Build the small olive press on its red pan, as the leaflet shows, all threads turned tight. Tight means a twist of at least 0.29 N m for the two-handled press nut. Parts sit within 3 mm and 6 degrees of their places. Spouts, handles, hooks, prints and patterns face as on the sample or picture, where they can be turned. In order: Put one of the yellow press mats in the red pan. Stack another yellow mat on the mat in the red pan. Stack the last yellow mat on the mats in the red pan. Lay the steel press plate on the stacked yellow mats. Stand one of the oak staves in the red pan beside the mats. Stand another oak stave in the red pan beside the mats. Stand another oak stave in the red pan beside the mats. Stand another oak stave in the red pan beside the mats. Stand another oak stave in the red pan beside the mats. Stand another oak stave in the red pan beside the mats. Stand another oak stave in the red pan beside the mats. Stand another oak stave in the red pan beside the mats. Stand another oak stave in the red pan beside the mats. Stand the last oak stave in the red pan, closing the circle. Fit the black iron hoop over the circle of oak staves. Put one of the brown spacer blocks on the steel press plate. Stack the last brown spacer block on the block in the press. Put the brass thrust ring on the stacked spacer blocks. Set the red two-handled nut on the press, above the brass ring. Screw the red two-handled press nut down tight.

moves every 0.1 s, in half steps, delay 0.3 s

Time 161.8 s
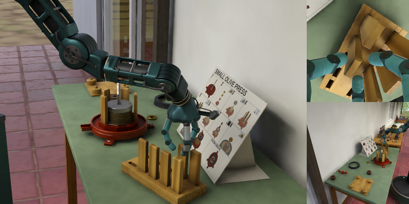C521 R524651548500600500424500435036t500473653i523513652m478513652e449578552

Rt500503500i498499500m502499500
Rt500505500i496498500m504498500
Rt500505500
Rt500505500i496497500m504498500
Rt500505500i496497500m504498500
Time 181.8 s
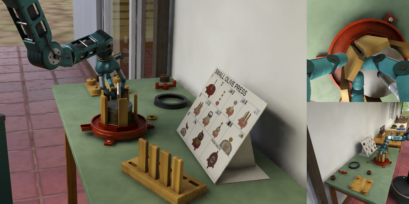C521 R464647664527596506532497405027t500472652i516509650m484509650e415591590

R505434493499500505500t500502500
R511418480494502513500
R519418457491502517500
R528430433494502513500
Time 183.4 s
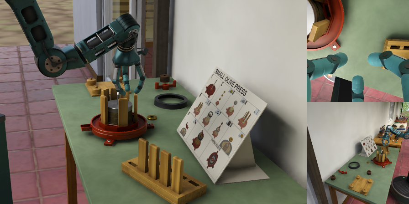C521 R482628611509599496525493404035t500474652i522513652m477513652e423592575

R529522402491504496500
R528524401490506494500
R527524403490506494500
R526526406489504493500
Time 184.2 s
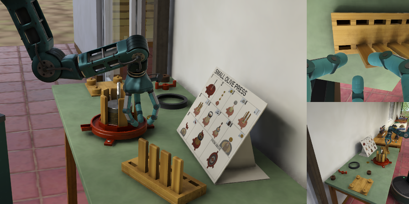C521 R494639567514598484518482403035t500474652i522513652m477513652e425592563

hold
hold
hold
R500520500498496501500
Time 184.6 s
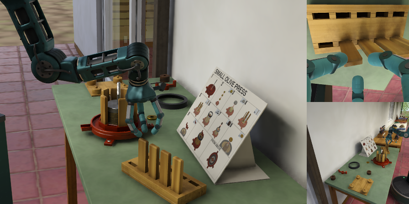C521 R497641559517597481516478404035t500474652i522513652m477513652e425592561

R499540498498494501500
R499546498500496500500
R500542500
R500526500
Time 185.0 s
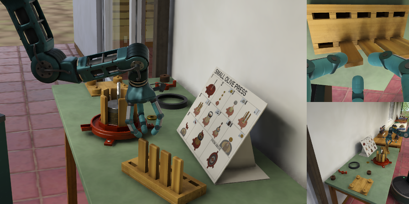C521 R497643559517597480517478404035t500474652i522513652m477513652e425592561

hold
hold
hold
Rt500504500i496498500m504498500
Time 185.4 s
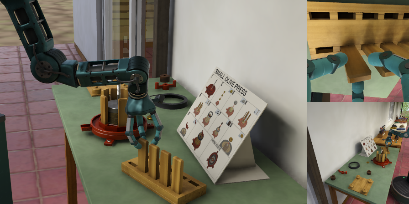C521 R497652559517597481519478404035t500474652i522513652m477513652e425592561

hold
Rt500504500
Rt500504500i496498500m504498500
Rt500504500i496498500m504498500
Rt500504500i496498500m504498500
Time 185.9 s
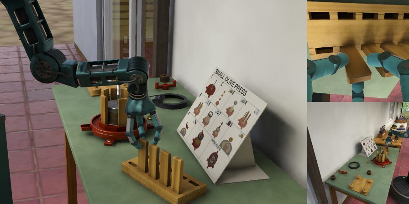C521 R497652558517597481519478404030t500477652i520512652m480512652e425592561

Rt500504500i496498500m504498500
Rt500504500i496498500m504498500
Rt500505500i496498500m499500500
Rt500505500i501500500
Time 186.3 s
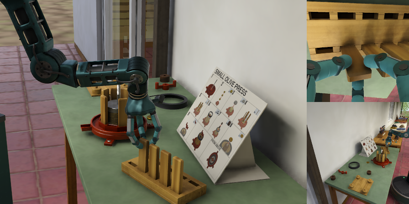C521 R497652558517597481519478404021t500481652i516509652m484509652e425592561

Rt500505498i493496497m509495496
Rt500515491i479488486m525485485
Rt500524483i467481473m537479471
Rt500526481i467481470m540477465
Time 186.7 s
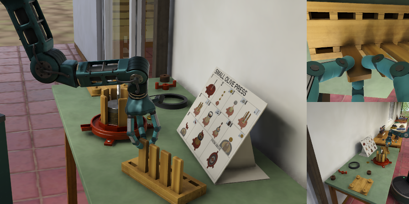C521 R497652558517597481519478404016t500486653i513508653m483510653e425592561

R500492500t500521485i471484474m541477463
R501476502t500519487i472485475m539478467
R501466502i472485475
R500466500i471486475
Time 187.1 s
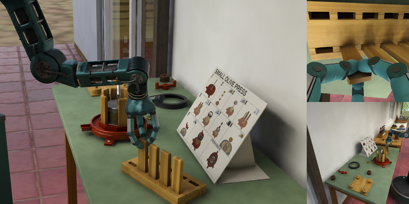C521 R497652558517597481519477404005t500493648i507504649m484509652e425592561

R500474500t499519487i471486475m540478466
Rt500520485i471483472m539477467
hold
hold
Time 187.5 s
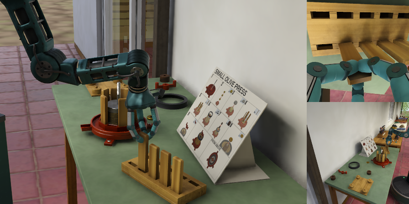C521 R497647558517597481519477404005t500494648i506504649m484509652e425592561

R494494517506496506500
R485490539510494510500
R479486563514490513500
R469484583516488516500
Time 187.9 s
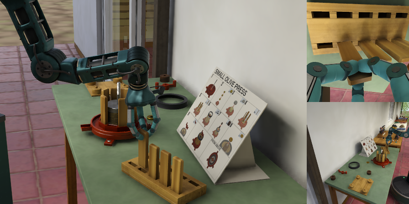C521 R497644558517597481519478404005t500494648i506504649m484509652e425592561

R465486592514486513500
R464490593509486508500
R460494590507484508500
R460494590506482506500
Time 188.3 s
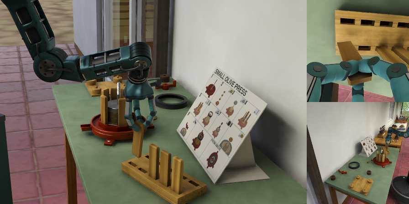C521 R492641572509599491527489404005t500494648i506504649m484509653e426592563

R457492590504482502500
R456492588501482502500
R454490589499480498500
R454488589500480496500
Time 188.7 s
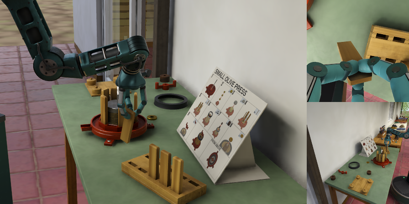C521 R483640592504600497539496408005t500494648i506504649m484509653e423593569

R454488589498478492500
R454490589496478489500
R459498584493480483500
R465506576492482479500
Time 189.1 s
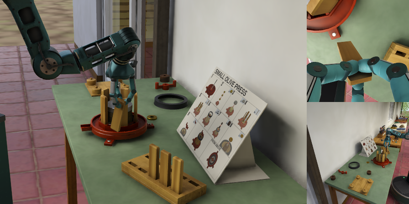C521 R473638612506600497552495415005t500494648i506504649m484509653e420593574

R476508553494488482500
R488506530497492488500
R495502512499496494500
hold
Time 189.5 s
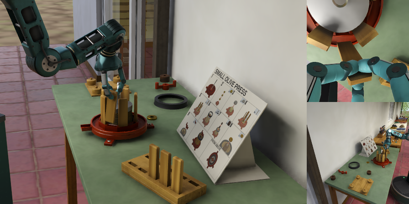C521 R465637630519598493564483425005t500494648i506504649m484509653e415594580

R502500499
hold
R501500502
R503506510495500496500
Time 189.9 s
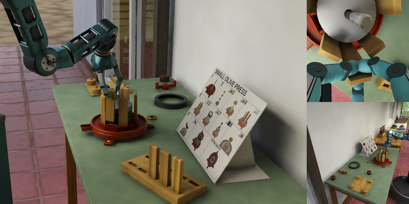C521 R463638634525597492565477427005t500494648i506504649m484509653e414594582

R506512515489500493500
R505516513490500494500
R502518508
R500520500
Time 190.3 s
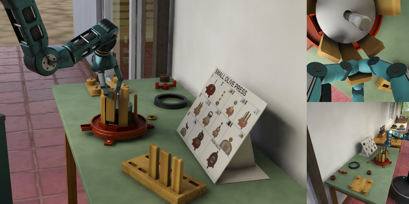C521 R464638635526596491565476428005t500494648i506504649m484509653e414593582

R499520498
R499524498
R500528500
R500518500
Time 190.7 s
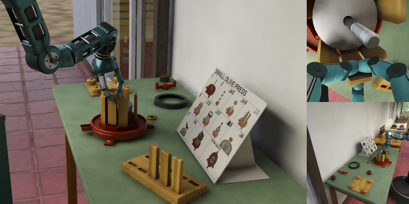C521 R464642637528595486564471429005t500494648i506504649m484509653e415593584

R501506502
hold
hold
Rt500519486i472484473
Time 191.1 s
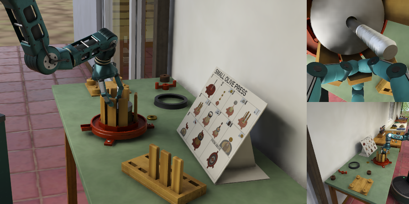C521 R464647636528595486564471429005t500494648i506504649m484509652e414593584

Rt500511492i480489483m530483478
Rt500494501i500500497m511494493
Rt500481504i515508503m495503499
Rt500479505i518510504m493504500
Rt500481505i518511505m492504501
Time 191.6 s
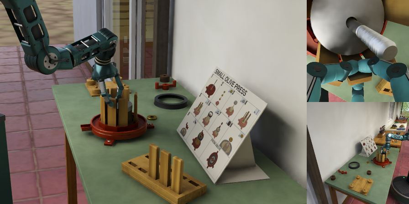C521 R464647637528595486564471429005t500493648i506504649m484509652e414593584

Rt500494501i509505502m495503501
Ri502501501m499501501
R500494500t500503499
R500472500t500502500i498499500
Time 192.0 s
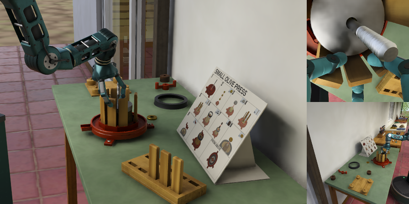C521 R464648637528595487564471429038t500471653i524514652m477513652e414593584

R502448496500502500500
R514446473502510508500
R528458445505518516500
R542480420506518515500
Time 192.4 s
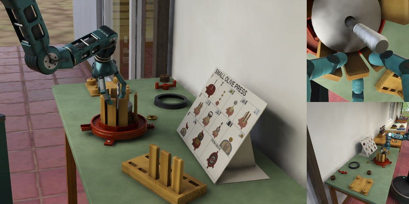C521 R464643637528595487564471429037t500473652i524514653m477513653e414593584

R550498406505518509500
R552508403504518507500
R553510404503518505500
R551512405502516503500
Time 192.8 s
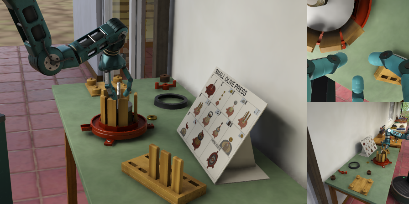C521 R471636623518598488557480421037t500474652i523513653m477513653e418593581

R551510405501516502500
R548506403500518500500
R547504401500516500500
R544500400499516498500
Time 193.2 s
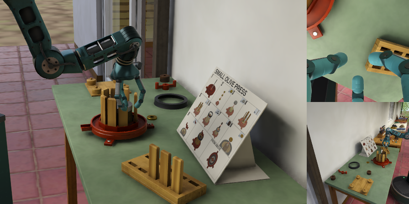C521 R482638602513599489547484413037t500474652i523513653m477513653e421593574

R541498400498516497500
R540500401495516496500
R540500401494516494500
R540504401496516493500
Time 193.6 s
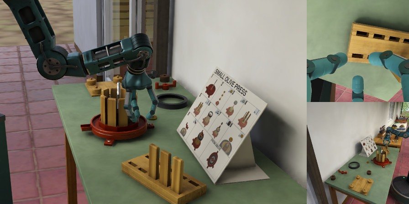C521 R492639583512599489537485408037t500474652i523513653m477513653e427592568

R538508406495516491500
R530512427493514492500
R520512451496510493500
R509506476497504495500
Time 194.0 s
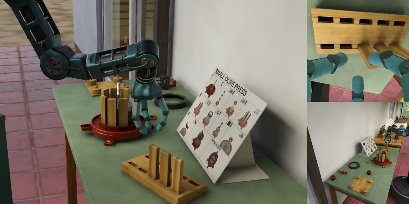C521 R501640558514598484523481405037t500474652i523513653m477513653e432589561

hold
R499500503
hold
hold
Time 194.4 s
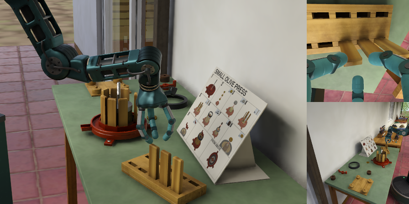C521 R505642548517597481517478404037t500474652i523513653m477513653e434588557

hold
R500522500
R499542498500502500500
R499548498
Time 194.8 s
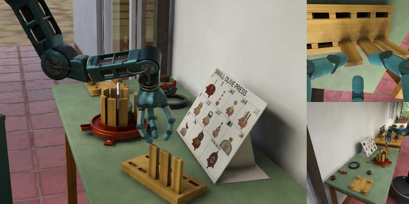C521 R505642549517597481517478404037t500474652i523513653m477513653e434588557

R500542500500500500500
R500524500
hold
R500500500
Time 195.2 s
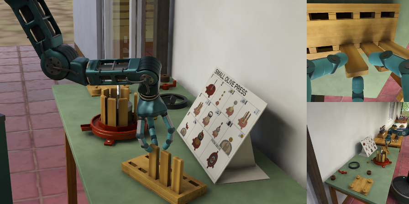C521 R505650549517597480516478404037t500474652i523513653m477513653e434588557

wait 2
Rt500503500i497498500m503498500
Rt500505500i495497500m505497500
Rt500505500m505497500
Rt500505500i495497500m505497500
Rt500505500i495497499m505497499
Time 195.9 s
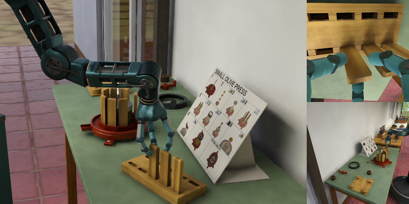C521 R505652549517597480516478404036t500474652i523513653m477513653e434588557

Rt500505500i495497499m505497499
Rt500505500i495497500m505497500
Rt500505500m501500500
Rt500499500i495497500
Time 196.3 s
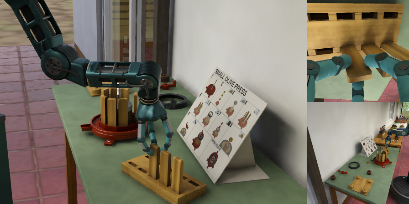C521 R505652549517597480516478404022t500481652i517510653m483510653e434588557

Ri494497500
Ri494497499
Rt500507497i492495495m509495495
Rt500520490i478487483m524486485
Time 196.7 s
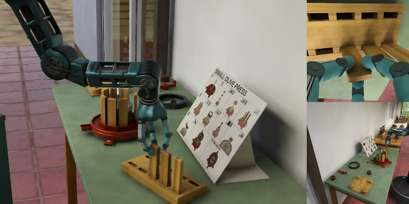C521 R505652549517597480516478404016t500485653i513508653m484509654e434588557

Rt500529483i467481470m536479472
R500496500t500527482i466480467m539477467
R500480500t500522484i468482469
R500464500
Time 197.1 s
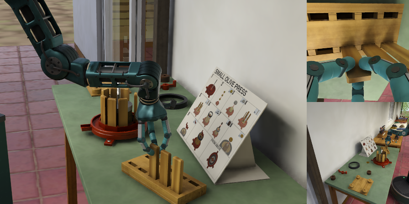C521 R505652549517597480516478404012t500486651i509505653m484509653e434588557

R501458502504500502500
R500462504509500508500
R491466521515502514500
R480470542520502518500
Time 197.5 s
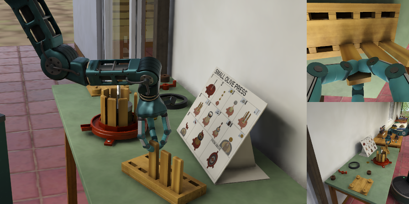C521 R505648548517597480516478404005t500494648i506503650m484509652e434588557

R472480567518500515500
R464490586513500511500
R457496597
R457496597
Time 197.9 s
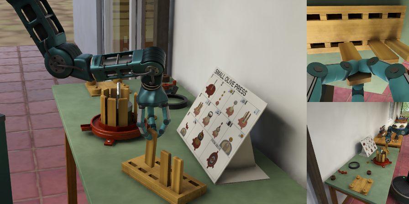C521 R503640554508599491517490402005t500494648i506503650m484509653e437586556

R457498594
R459498593497500499500
R457498594493500495500
R457496594488500491500
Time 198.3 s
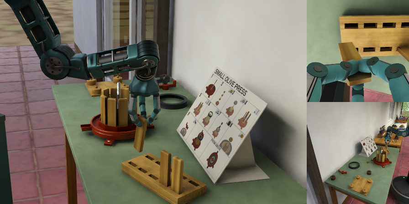C521 R494639574503600496518496402005t500494648i506503650m484509653e431590563

R459496589482500485500
R463496579478498483500
R472498555481498488500
R486498531488500491500
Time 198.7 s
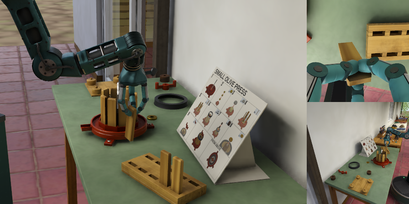C521 R485638594506599490517489402005t500494648i506503650m484509653e421593570

R495500512
hold
hold
hold
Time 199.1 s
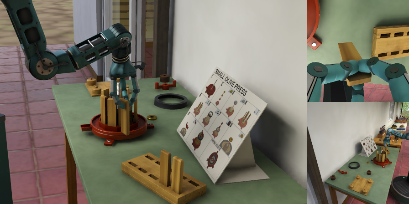C521 R479638606516596477516474405005t500494648i506503650m484509653e416594575

hold
B509500500
B523500500
B538500500
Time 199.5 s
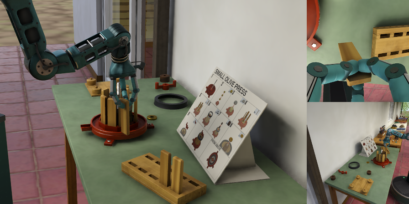C521 R479638607517596476516473405005t500494648i506503650m484509653e415594575

B549500500
B554500500
R504502507497500499500 B552500500
B544500500
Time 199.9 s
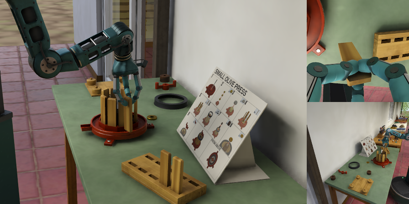C521 R483637613517596477516474405005t500494648i506503650m484509653e420595582

B532500500
B517500500
hold
hold
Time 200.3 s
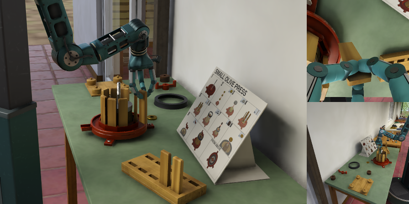C521 R495638635517595475516472405005t500494648i506503650m484509653e431594602

hold
hold
hold
hold
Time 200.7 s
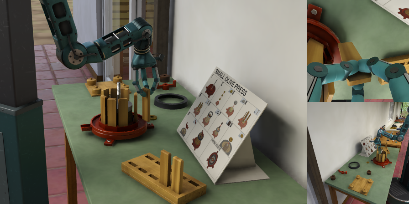C521 R497638638517595475516473405005t500494648i506503650m484509653e433594606

hold
hold
hold
R503498505506502503500
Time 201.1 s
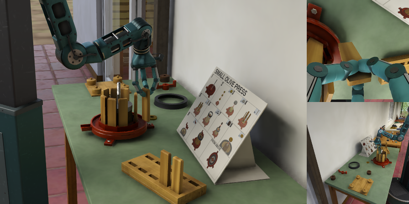C521 R497638638517595476516473405005t500494648i506503650m484509653e433594606

R507498517514502508500
R512498528520504511500
R511498540525506511500
R503494561523508512500
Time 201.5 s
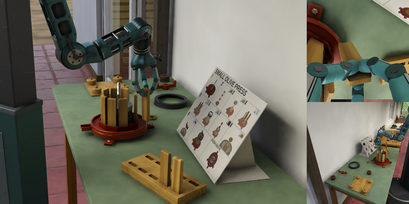C521 R497637638517596476516474405005t500494648i506503650m484509653e433594606

R487492577518506511500
R464494578506504503500
R447500568494502497500
R447504544482500489500
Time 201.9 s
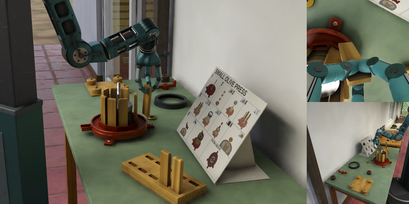C521 R498637648507599493513492401005t500494648i506503650m484509653e438593607

R456506521478500485500
R471504505481500488500
R486502499489500493500
R495502499495500496500
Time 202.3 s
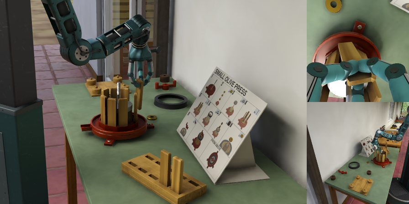C521 R489637662509599489511488401005t500494648i506503650m484509653e435593612

hold
hold
hold
R494508497495498503500
